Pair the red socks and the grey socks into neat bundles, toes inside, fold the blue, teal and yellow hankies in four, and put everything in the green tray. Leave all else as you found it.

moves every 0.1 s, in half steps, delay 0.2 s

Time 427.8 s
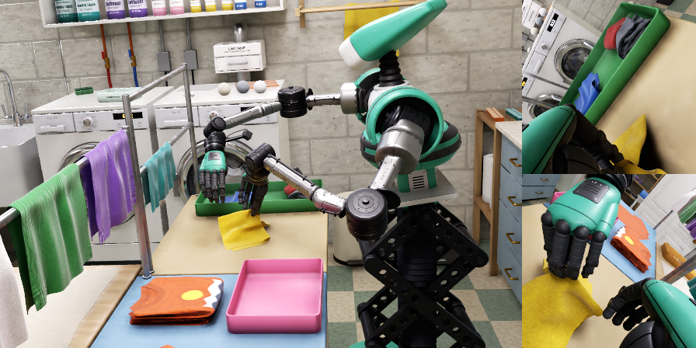C517 R456641676499599484499484401047t515516624i521577625m504578626r488578622l473580609e517592760 L480647655469594509488506401000t516466626i523451625m504451626r487453622l472451609e548626574

L499494498
hold
R500500500
hold
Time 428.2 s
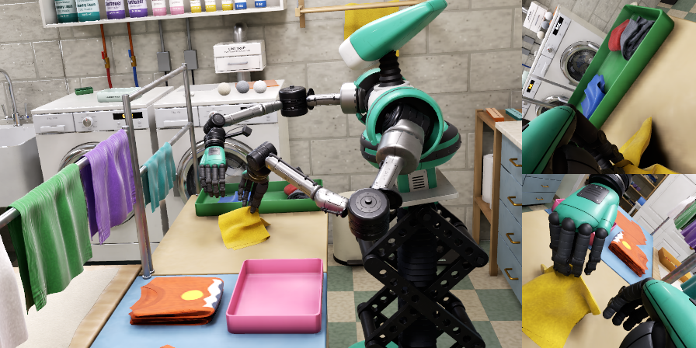C517 R456639677500598483500483402047t515516624i521577625m504578626r488578622l473580609e517592762 L480646655467594511488507401000t516466626i523451625m504451626r487453622l472451609e549626574

Rt500499500i500501500
R499498493500500497500t500497500i500503500m500502500r500502500l500502500
R499500480503500495500 L500500500501500502500
R501500469505500493500
R501502466505500491500l500501500 L502500499503500500500
R502502465505502491500
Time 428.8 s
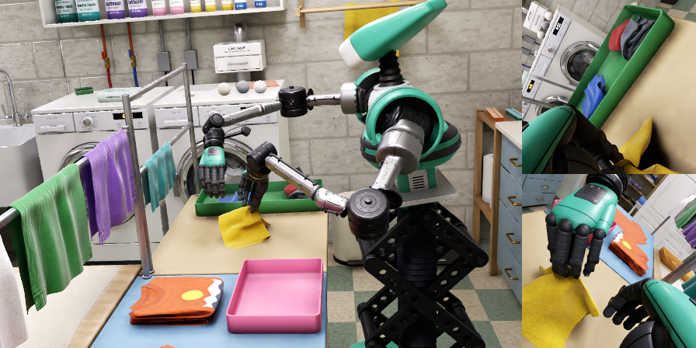C517 R456639674503599484499485401051t515514624i521580625m504580626r488580622l473582609e516591757 L479646655467594511488507401000t516466626i523451625m504451626r487453622l472451609e549626574

R503504462505502491500 L500500500503500500500
R504504463507502489500 L500498500503500500500
R504506463507502489500 L502500499504500499500
R507510464507502489500
